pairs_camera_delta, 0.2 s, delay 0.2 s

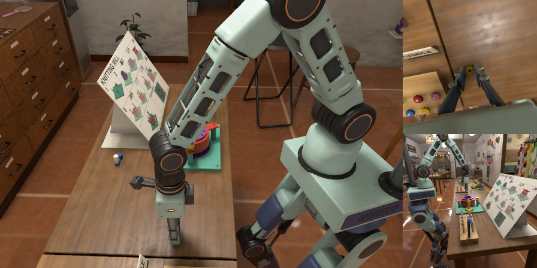R -68 252 780, 0 78 63, -3 -63 78, 24. Base. Camera 1573, 0 -78 -63

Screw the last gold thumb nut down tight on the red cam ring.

position x=+9 y=-48 z=-1 rotation rx=+0.0 ry=-8.2 rz=-7.1 grip=-24
